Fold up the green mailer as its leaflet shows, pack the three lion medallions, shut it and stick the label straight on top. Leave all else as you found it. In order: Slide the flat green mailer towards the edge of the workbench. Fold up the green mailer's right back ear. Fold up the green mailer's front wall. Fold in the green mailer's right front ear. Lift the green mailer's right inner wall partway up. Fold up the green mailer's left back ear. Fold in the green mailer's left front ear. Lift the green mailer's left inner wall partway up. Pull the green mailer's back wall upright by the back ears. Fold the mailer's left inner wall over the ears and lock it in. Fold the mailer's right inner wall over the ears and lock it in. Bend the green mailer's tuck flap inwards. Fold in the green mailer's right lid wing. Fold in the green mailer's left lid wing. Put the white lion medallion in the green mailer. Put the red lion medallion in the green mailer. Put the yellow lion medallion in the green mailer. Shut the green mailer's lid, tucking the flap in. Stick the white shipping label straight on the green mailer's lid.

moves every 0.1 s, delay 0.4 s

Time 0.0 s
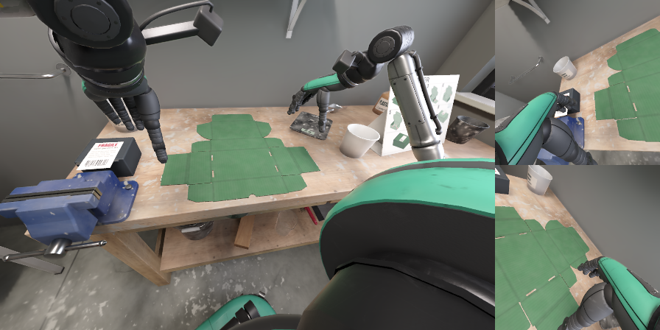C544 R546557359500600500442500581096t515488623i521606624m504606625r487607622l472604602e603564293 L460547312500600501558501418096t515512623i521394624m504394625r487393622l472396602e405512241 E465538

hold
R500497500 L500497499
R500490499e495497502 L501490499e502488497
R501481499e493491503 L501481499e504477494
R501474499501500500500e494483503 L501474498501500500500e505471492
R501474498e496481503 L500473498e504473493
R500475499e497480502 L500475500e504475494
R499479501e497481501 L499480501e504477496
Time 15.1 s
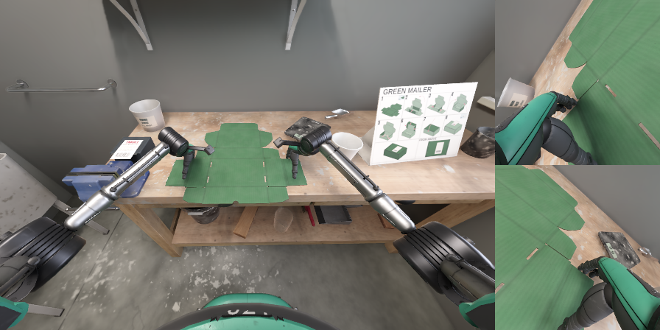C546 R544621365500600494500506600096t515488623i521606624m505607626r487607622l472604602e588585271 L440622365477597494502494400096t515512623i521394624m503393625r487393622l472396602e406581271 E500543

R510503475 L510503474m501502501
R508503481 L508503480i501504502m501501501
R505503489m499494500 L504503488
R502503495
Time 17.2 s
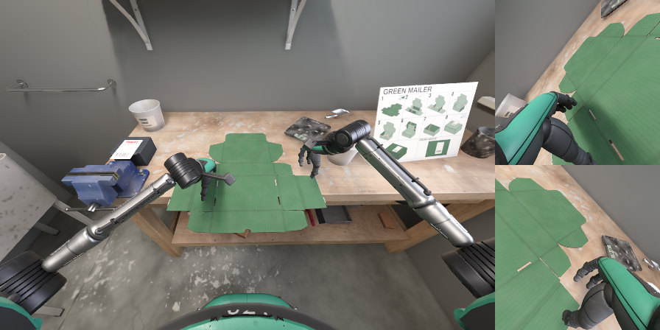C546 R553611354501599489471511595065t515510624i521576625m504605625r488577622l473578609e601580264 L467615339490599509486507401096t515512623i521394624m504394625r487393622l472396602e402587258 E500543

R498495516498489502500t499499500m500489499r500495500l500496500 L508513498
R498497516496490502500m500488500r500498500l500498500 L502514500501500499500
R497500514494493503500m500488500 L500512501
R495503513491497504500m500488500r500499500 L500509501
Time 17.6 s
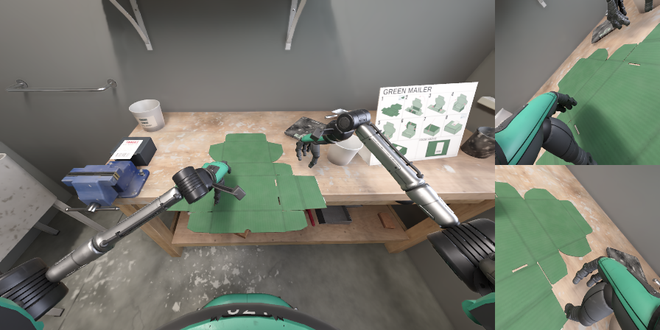C546 R553608361501599487453512588049t516520624i521570625m504599626r488581622l472583609e597577272 L479615336499598520476519405096t515512623i521394624m504394625r487393622l472396602e403589256 E500543

R495505512489499505500m500492500 L500507501
R495505512489499505500t501514498i500493499m500499500 L500507501
R494506512489499505500t500500501i500501500m500499500 L500507501
R495506511489499504500t500501500i500499500m500498500 L499509500
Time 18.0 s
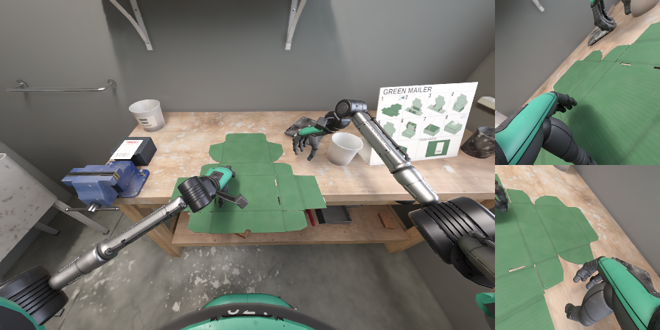C546 R552607368500598481441516579045t515519624i521574625m504586625r488576622l472578609e591573281 L482620336502598522475521406096t515513623i521394624m504394625r487393622l472396602e404591254 E500543

R497504507493500502500t500493500i500504500m500495500 Lt501497501
R499502503t500496500i500502500 L499509501
R501501502500500500500 Lm500499501
R501501501 Lt502496501
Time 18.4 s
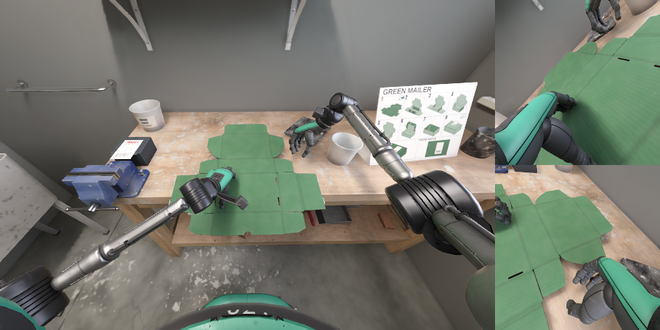C546 R550608372494594466438523575034t515526624i521571625m504579625r488575622l472577609e580566291 L482622336502598522475522406096t514514622i521394624m504394625r487393622l472396602e405591254 E500543

hold
Lt503495502
hold
hold
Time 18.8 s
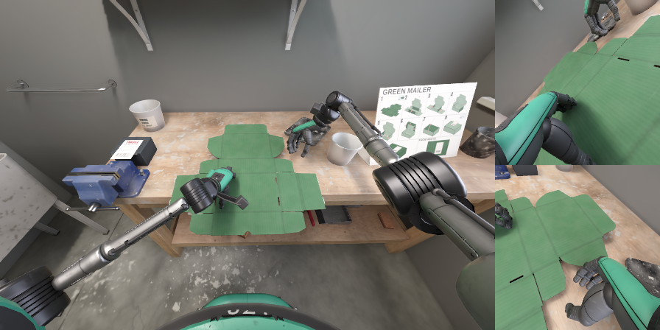C546 R549609374492591459437527572040t515520624i521574625m504574625r488575622l472577609e574561296 L482622337501598522475522406096t514514622i521394624m504394625r487393622l472396602e405592254 E500543

R500501503 Lt503495502
Lt503494502
R499501503
hold
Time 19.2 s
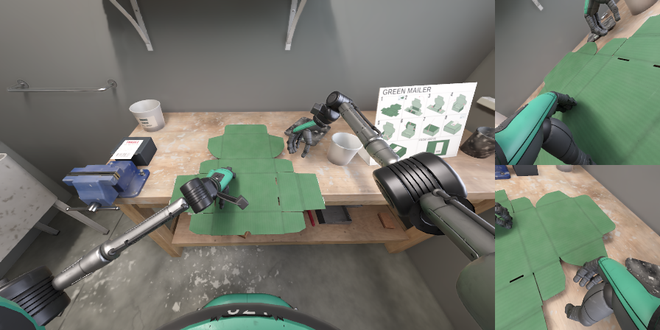C546 R549609374492591459437527572040t515519624i521574625m504574625r488575622l472577609e574561296 L482622337501598522475521406096t514514622i521394624m504394625r487393622l472396602e405592254 E500543

Lm501499500
Lt504494502
R500508500
R499520499 Lt504493502
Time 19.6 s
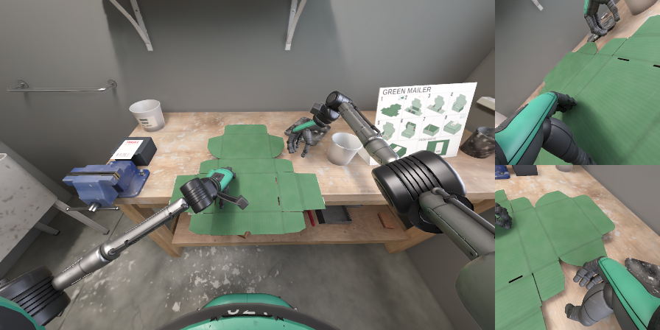C546 R549609375492591459437527573040t515519624i521574625m504574625r488575622l472577609e574560296 L482622337501598522475521406096t514513623i521394624m504394625r487393622l472396602e405591254 E500543

R498525496
R497520492
R498511488
R498502487498500501500 Lt504492502
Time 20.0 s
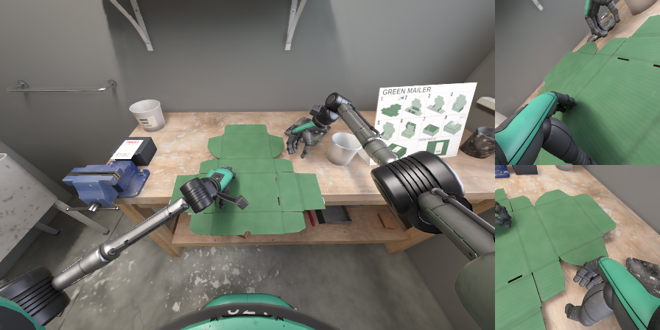C546 R549612375492591459437527572040t515519624i521574625m504574625r488575622l472577609e573561296 L482622337501598522475521406096t515513623i521394624m504393625r487393622l472396602e405591254 E500543

R497494487497500501500
R495486489496500502500
R490481488497498502500 Lt504491503
R482479486501494501500 Lm500499501
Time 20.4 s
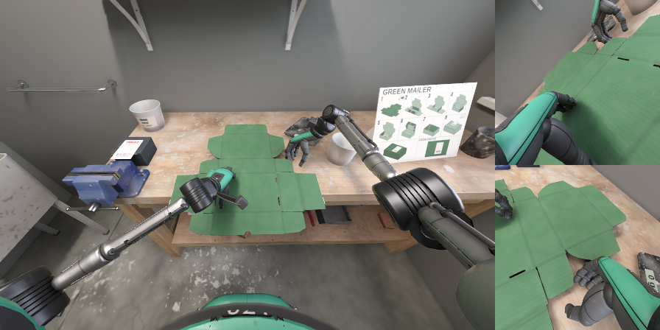C546 R548618371492591459437527572040t515519624i521574625m504574625r488575622l472577609e576567292 L482622337501598522475521406096t515514622i521394624m504393625r487393622l472396602e405591254 E500543

R476482485505490499500 Lt505490503
R472486487509488498500i502498500
R470492491512489497500 Lt505492502
R469499496514490497500i501499501e502508494 L499509502
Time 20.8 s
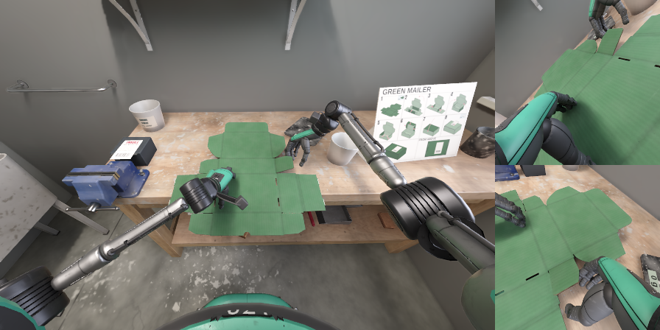C546 R544612364490589456435528571041t515519624i520575625m504574625r488575622l472577609e580570289 L482622336501598522474521406096t514514622i521394624m504394625r487393622l472396602e404591254 E500543

R470506500514493498500 Lt505493501
R473511504513496499500 Lt505494501m499500500
R478514505511498500500i500502500 Lt505495501
R485515504510499501500
